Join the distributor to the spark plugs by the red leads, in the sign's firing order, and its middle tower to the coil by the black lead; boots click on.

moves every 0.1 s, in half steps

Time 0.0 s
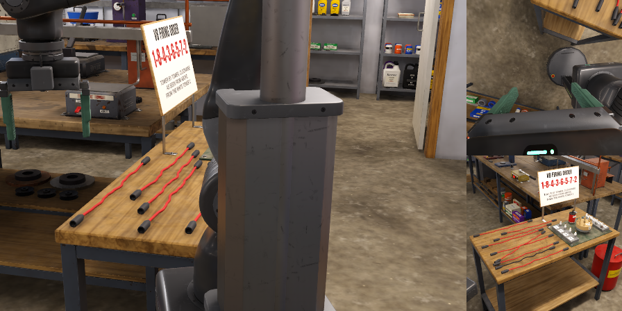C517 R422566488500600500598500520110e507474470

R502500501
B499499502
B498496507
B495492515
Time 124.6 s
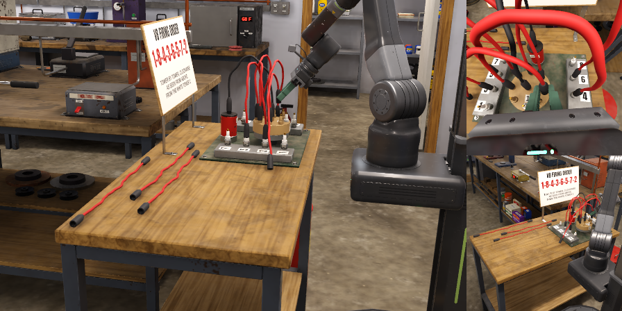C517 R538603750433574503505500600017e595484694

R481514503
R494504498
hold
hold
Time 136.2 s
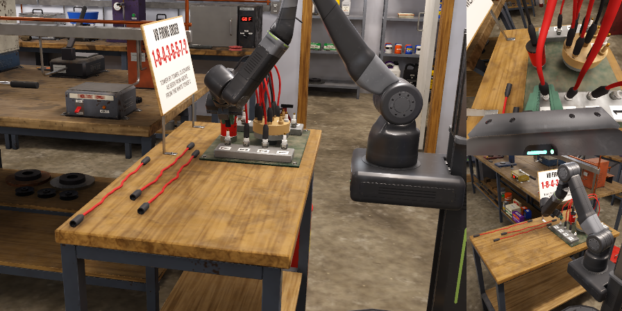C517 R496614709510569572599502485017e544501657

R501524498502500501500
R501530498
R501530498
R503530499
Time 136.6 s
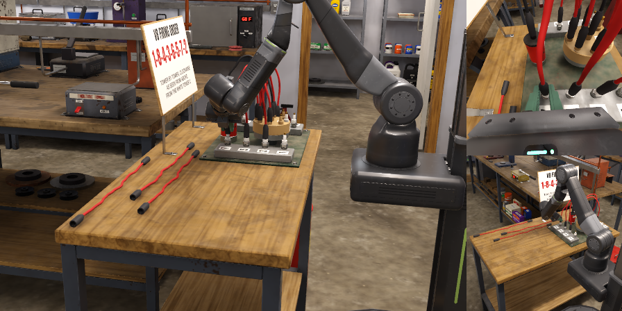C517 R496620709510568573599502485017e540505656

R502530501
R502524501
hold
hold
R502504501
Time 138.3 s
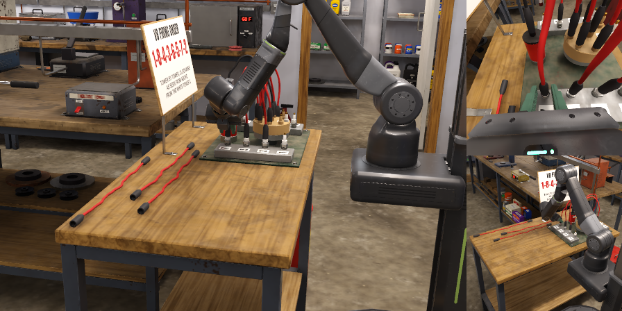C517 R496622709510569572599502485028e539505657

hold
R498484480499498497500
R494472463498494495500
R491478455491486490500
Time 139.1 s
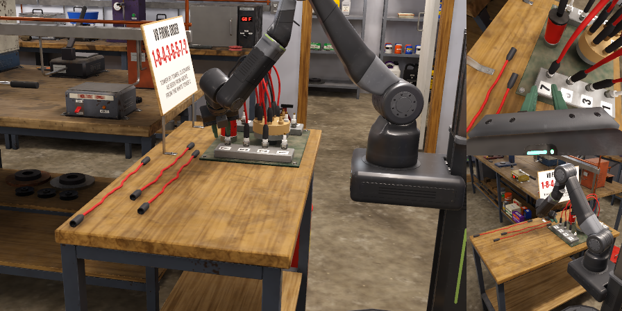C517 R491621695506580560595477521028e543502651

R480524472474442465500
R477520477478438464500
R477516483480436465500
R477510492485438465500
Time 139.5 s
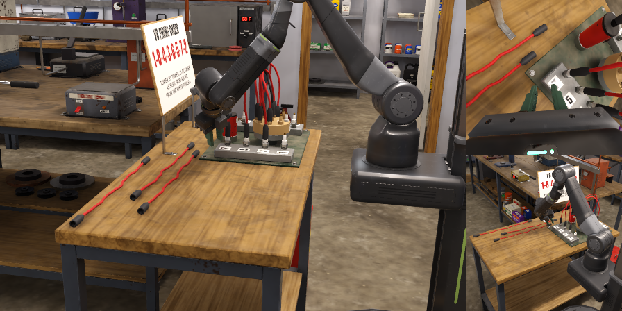C517 R486626690504587548565461565028e541504651

R481504498488438462500
R483500504492438459500
R485496509494438458500
R486494511496440459500
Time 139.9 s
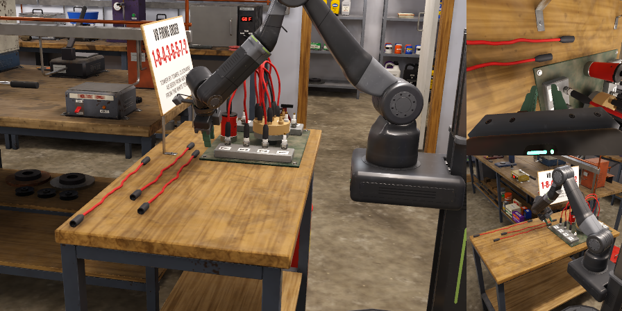C517 R481626691509588546515453587028e538507652

R486490511498440460500
R485490513499438458500
R485490513499440456500
R485490515501440457500
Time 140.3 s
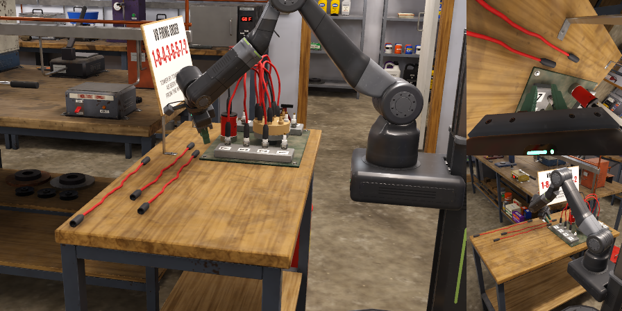C517 R478624694515585551461458582028e535510652

R483490514503440458500
R481490514503440458500
R481492514503440458500
R478494515506442457500
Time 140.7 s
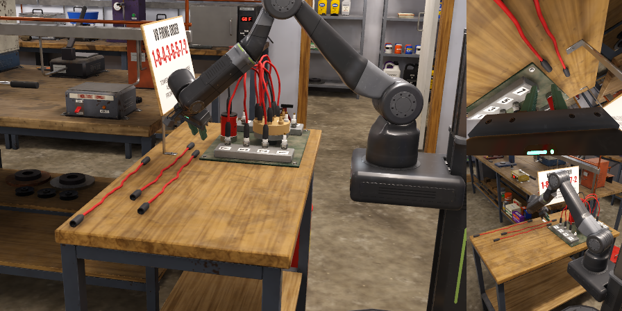C517 R473622697517578560418477552028e531514652

R478498516508444457500
R483508514507454464500
R487518514505466474500
R494530515503480484500
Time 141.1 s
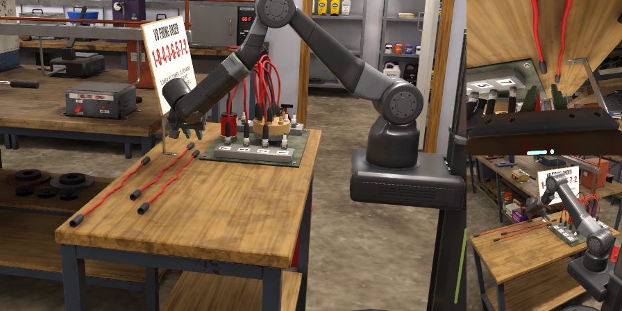C517 R469625701515571568403498524028e527520651

R498536514501490492500
R503524508
R504506502
hold
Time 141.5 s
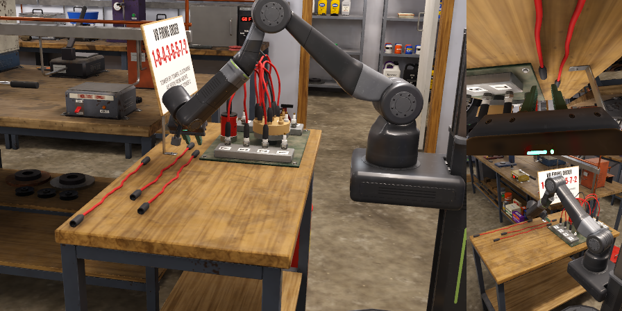C517 R469629702515571569402500521028e525524652

hold
R504520511502500501500
R506542520
R506548516503500499500
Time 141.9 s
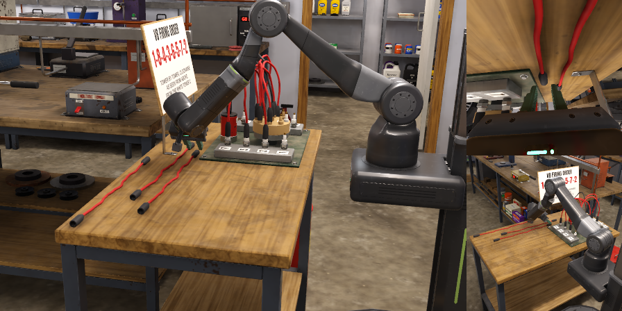C517 R470635705515570570402500521028e523526653

R504540506
R502524501
hold
R502512501
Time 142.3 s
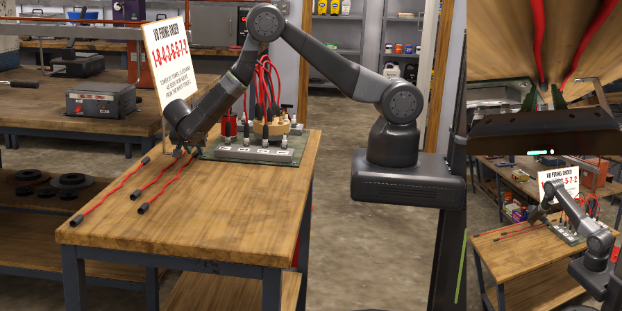C517 R470638705516569571402501521028e521530653

hold
R504512502497500503472
hold
hold
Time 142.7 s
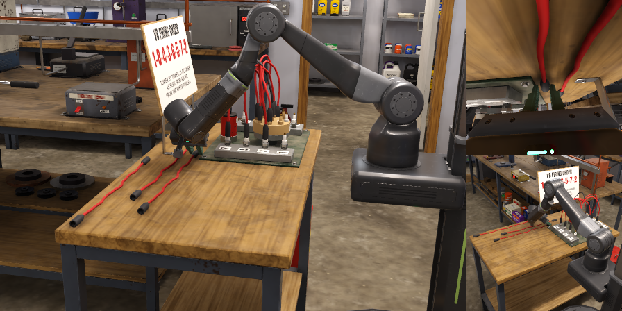C517 R471638704516569570402501521016e521530653

hold
hold
hold
R499486497496500505500
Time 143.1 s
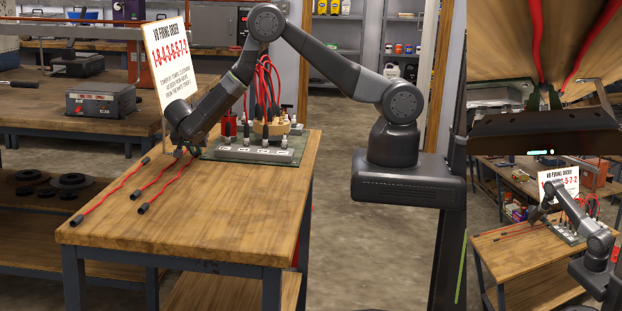C517 R471638704516570570402500521017e521530653

R500462489492500508500
R511448470485504515500
R525450448474508524500
R539458425461512535500
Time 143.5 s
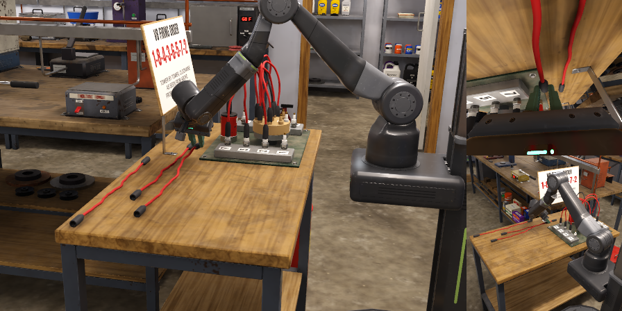C517 R473629696507581558404490526017e529517652

R552462409449518543500
R568462408443528545500
R580460415442536543500
R593458431445544537500
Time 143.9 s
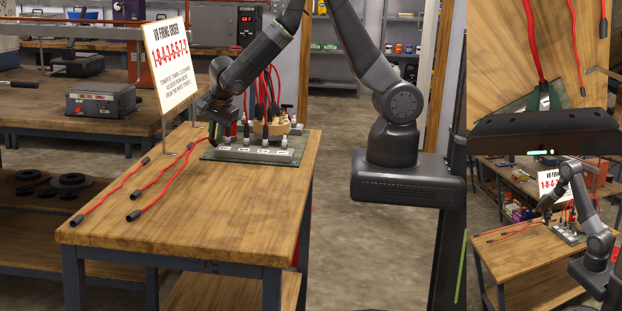C517 R486622679488596527416475549017e551495651

R605456450445550531500
R615458467448552525500
R617460481450552520500
R615462497457548518500
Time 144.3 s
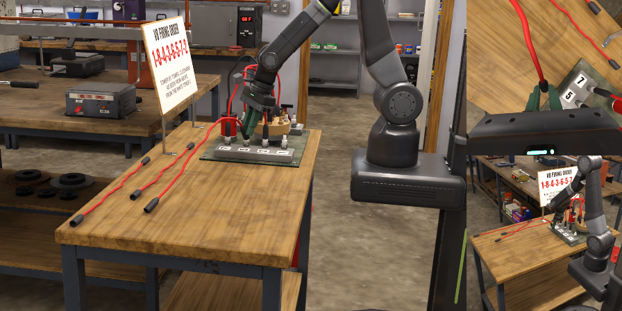C517 R513612671470595495451489586017e578481655

R610462513465540520500
R598466536478530521500
R583472560489524519500
R570480585495524517500
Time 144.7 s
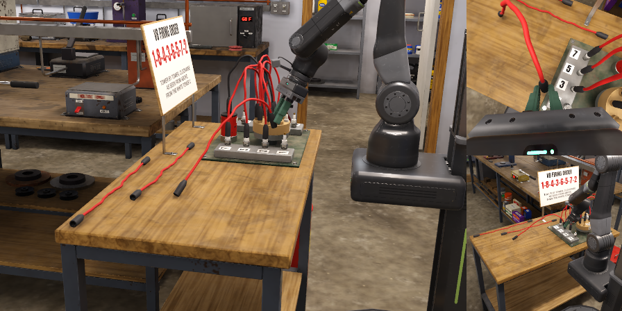C517 R532605678455589489471496595017e602475658

R559486604495526515500
R545490618495528517500
R534490624492532518500
R528490626491532520500
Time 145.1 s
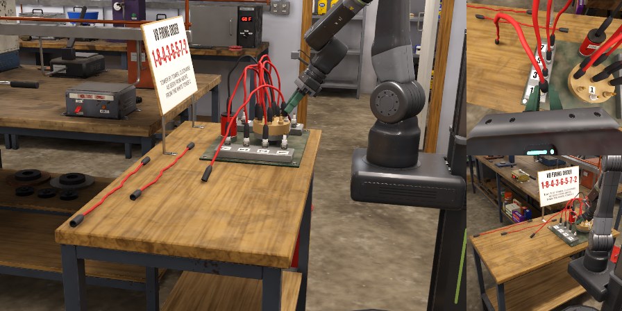C517 R543602706440580497495500600017e605475664

R524490621495530522500
R511496601498524519500
R499504572501518513500
R486514542500512509500
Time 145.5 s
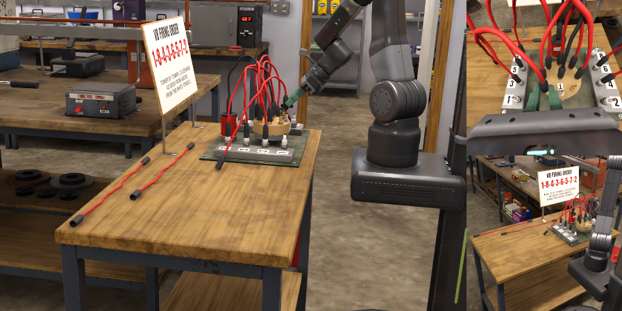C517 R545602725432573506510502599017e602477677

R478520521
R482514505
hold
hold
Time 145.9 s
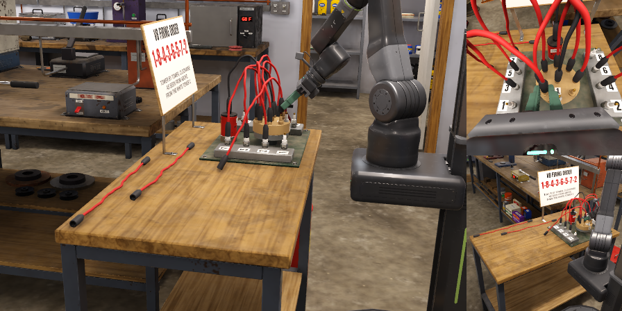C517 R541605727430571507513502599017e599479683

hold
hold
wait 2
R499500497
hold
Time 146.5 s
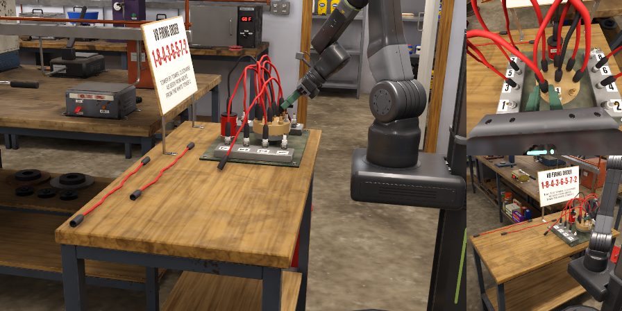C517 R541605727430571507513502599017e599479682

hold
hold
R502512496
R500526496
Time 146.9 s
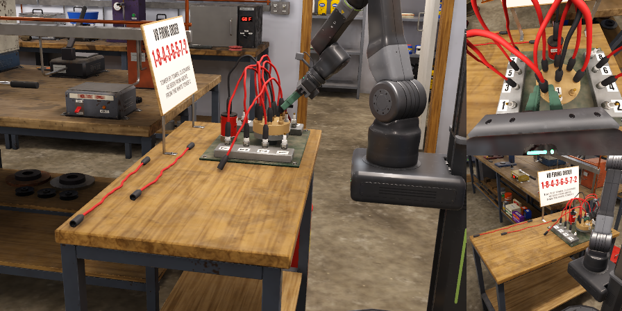C517 R541606727430571507513502599017e599480684

R499530497
R501530498
R501530498
R501530498
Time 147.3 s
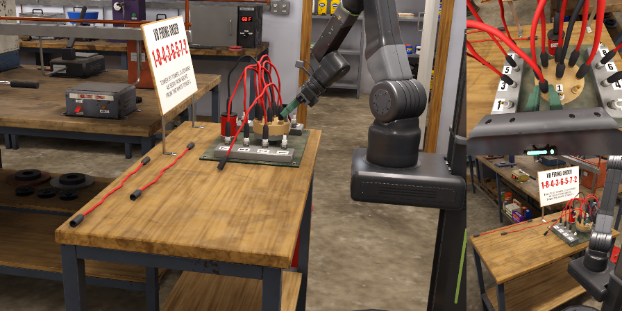C517 R541612727430571508513502599017e596482691

R501524498
hold
hold
hold
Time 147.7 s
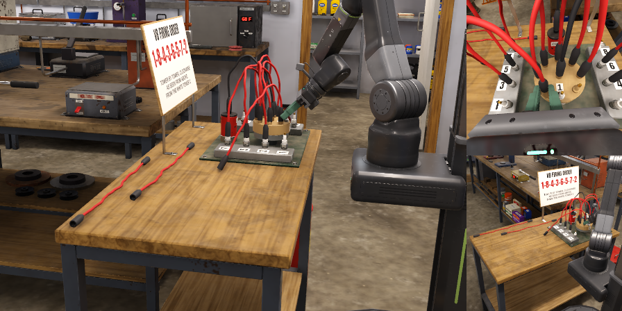C517 R541614727429570508513502599017e595483693

R499502497
R501496498
R501494498
hold
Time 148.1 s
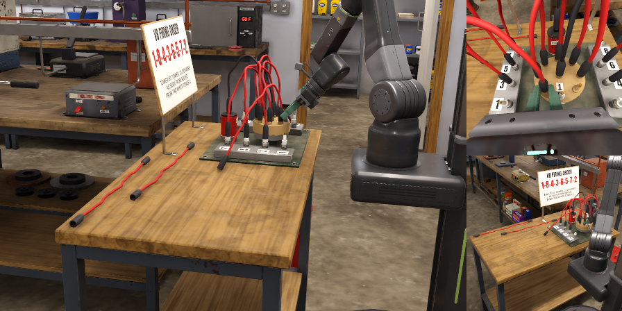C517 R541613727431572507513502599016e595483691

hold
R501494498500500500512
hold
hold
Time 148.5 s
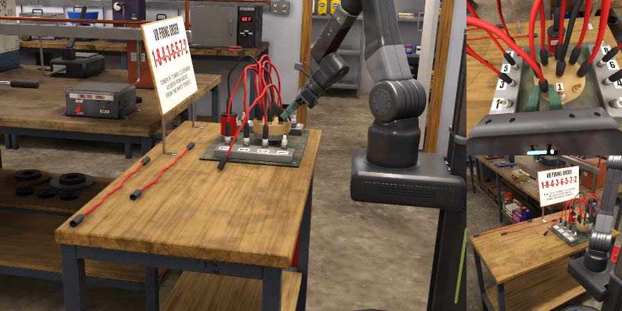C517 R541613727431572507513502599016e595483691

hold
hold
hold
hold
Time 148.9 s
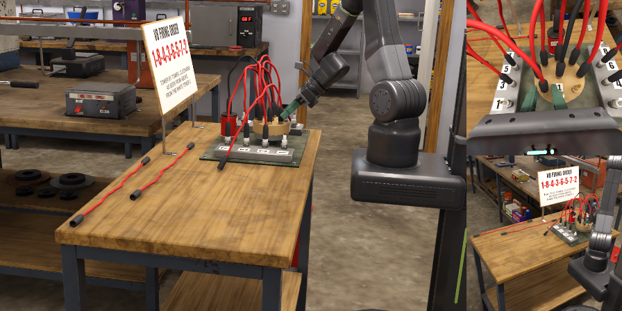C517 R541613727431572507513502599028e595482691

hold
R517486490498500499500
R532472481494502498500
R534476462487506490500
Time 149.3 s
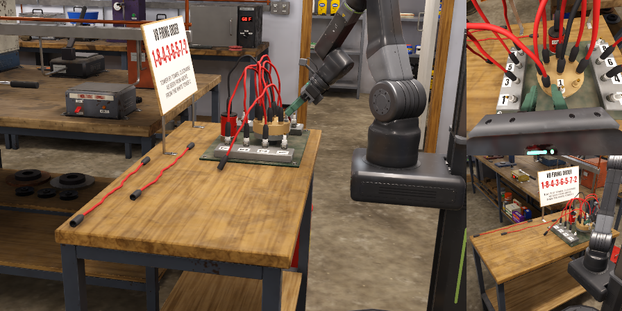C517 R545610725431573506513504599028e598480686

R527492444477510482500
R519504432474516475500
R511510429473522471500
R503510434475526472500
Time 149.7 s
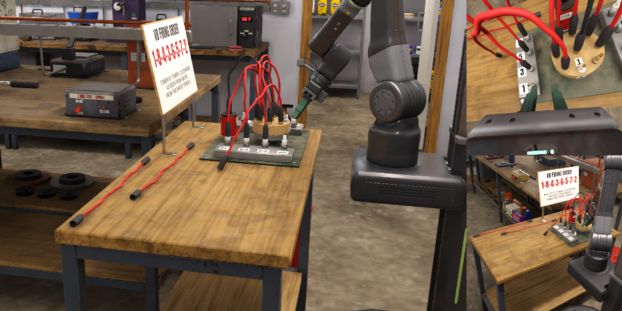C517 R549610710448585498529520593028e600477674

R495508441478530475500
R486502446481532479500
R477498447482534481500
R469496445480536485500
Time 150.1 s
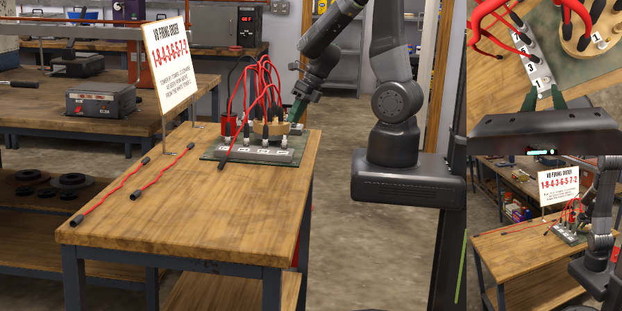C517 R546611698461592497554526580028e599476665

R465496441479540484500
R459494439475542483500
R455494437476546481500
R455494439479550478500
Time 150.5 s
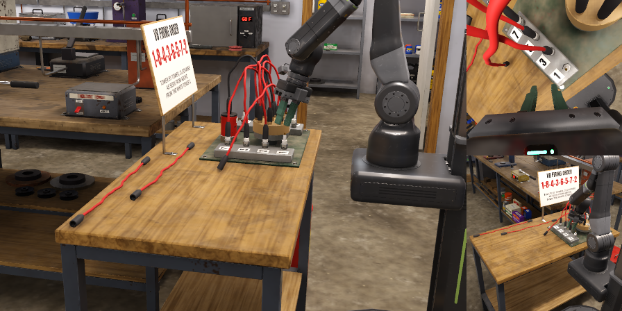C517 R536610685473596492580527553028e596476661

R454496441480552476500
R449498447485556474500
R444500454492560473500
R439502460500562476500
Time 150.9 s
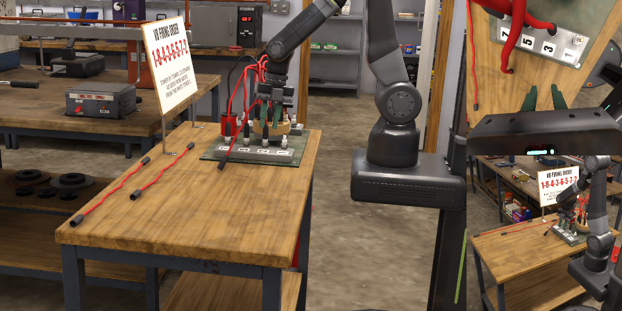C517 R525609673489599493599512512028e587478657

R436506468507564479500
R429512473514564482500
R421516477521566487500
R416520479527568494500
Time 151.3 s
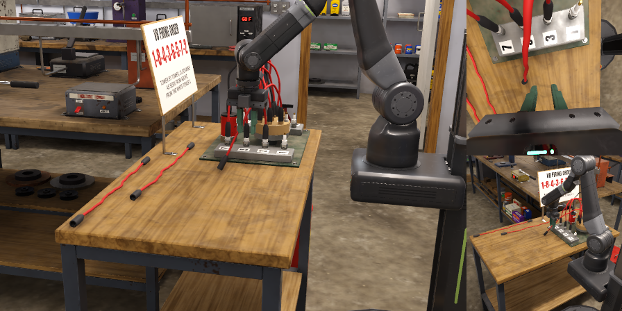C517 R508612668501600508593502464028e570484652

R414526482530566500500
R421536485528560506500
R437544490525550509500
R462546501517530507500
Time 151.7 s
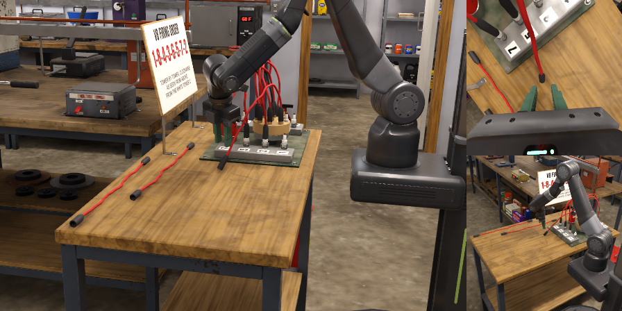C517 R492621665506596527571515431028e552495644

R486544507508514506500
R499526508
R503508503
hold
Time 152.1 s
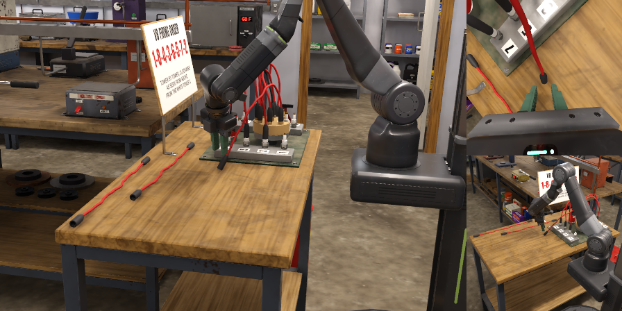C517 R491626666505596529568517429028e547499643

R502498501
hold
hold
R503498503
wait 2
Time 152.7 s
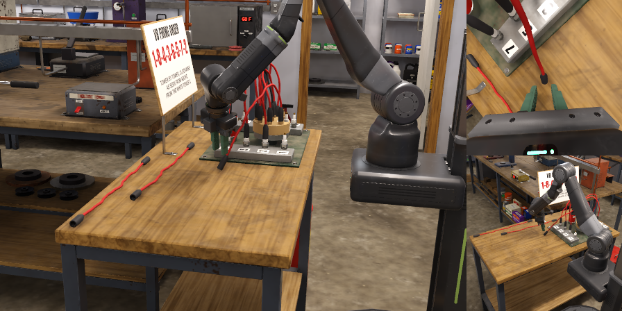C517 R491626666505596528569517429028e547499643

hold
R505522509503500499500
R506546516503500497500
R507556518502502494500
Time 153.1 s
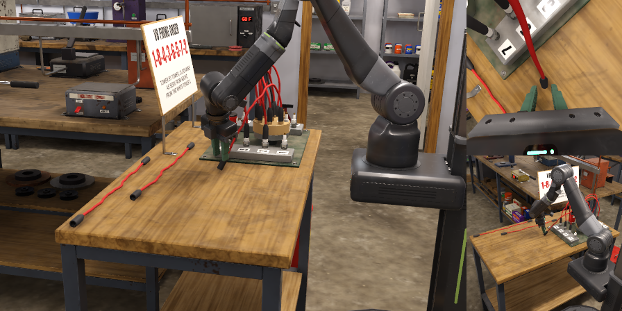C517 R492632668507595530569517429028e544502643

R505548518502502496500
R504528511
hold
hold
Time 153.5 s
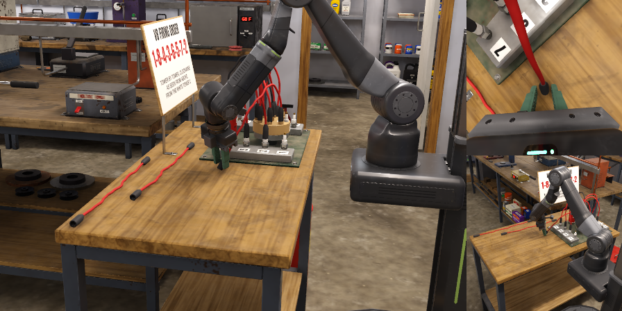C517 R492638670508595530568517429028e539506644

hold
R502498501500500500472
hold
hold
hold
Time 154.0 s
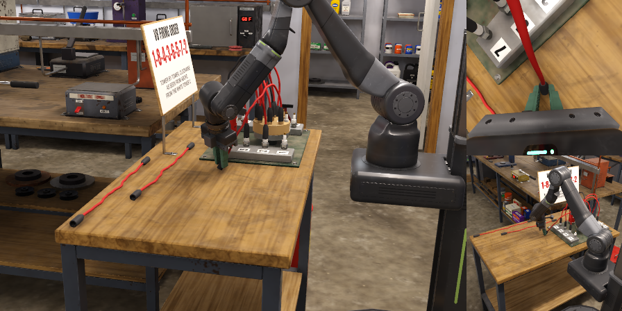C517 R492637670508595531568517429018e539506644

hold
hold
R504470502500496500500
R508440506499492497500
R522412514495484491500
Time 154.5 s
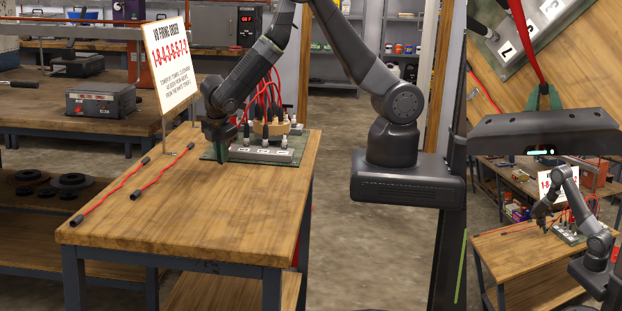C517 R493631671508595530571516431018e543502645

R535398524490472487500
R548394530485460485500
R560396533484452482500
R568402534482448481500
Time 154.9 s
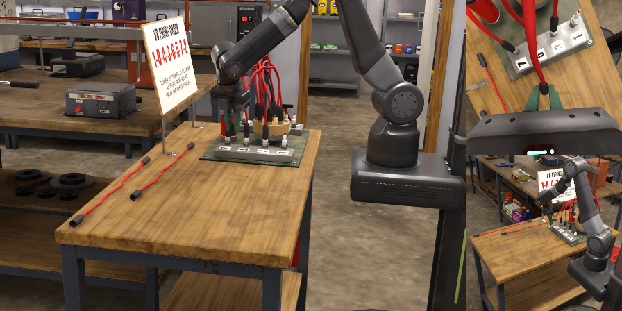C517 R501612676510596525586504449018e562488651

R573406534477442483500
R578410536476436485500
R581414539475432487500
R578418542476430490500
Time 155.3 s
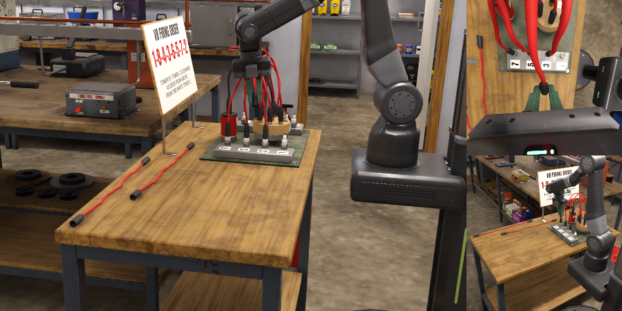C517 R519589684512599512599488500018e584479656

R571424546477430492500
R565430556479428493500
R560434567480426496500
R553438580482428497500
